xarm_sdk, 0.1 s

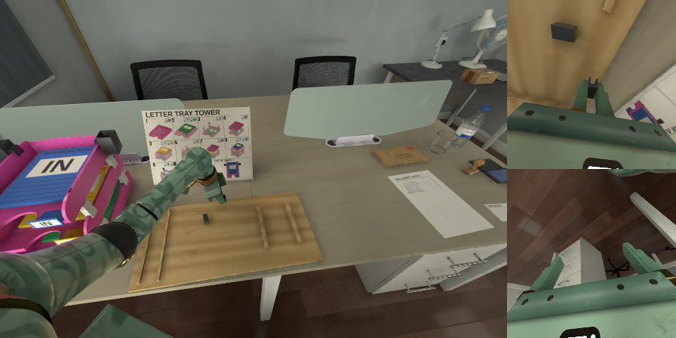R 170 -326 725, 41 0 -91, -2 100 -1, 110. L 535 299 801, 15 -18 -97, 81 58 2, 14. Base. Head 20 44. Camera 134 28 1405, 68 25 -69, 34 -94 0
right.set_servo_cartesian([169.6, -326.4, 724.7, -179.6, 24.4, -179.0])
right.set_gripper_position(850)
left.set_servo_cartesian([535.1, 299.4, 801.3, 179.0, 13.9, 125.5])
left.set_gripper_position(112)
base.move(0.0, 0.0, 0.0)
head.move(20.0, 44.0)

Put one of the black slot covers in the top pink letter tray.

right.set_servo_cartesian([169.3, -326.5, 724.8, -179.6, 24.4, -179.0])
left.set_servo_cartesian([512.9, 327.3, 832.9, 179.2, 13.8, 130.4])
left.set_gripper_position(0)
base.move(-0.1, -0.1, 0.0)
head.move(19.9, 44.1)
